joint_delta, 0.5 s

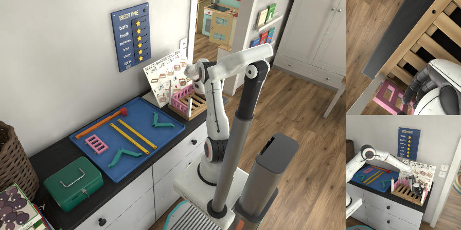R joints 40 41 84 -63 48 -105, 500 -611 95, -5 -97 -25, -1 25 -97, 5, tips 25 47 154, 25 87 156, 9 62 104, -14 57 93, -31 57 81. Torso joints 571. Base. Camera -237 675 1086, 49 -57 -67, -75 -66 2

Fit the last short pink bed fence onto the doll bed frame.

R472450523532537483499t500500500i500500500m500500500r500500500l501499503 B500500500
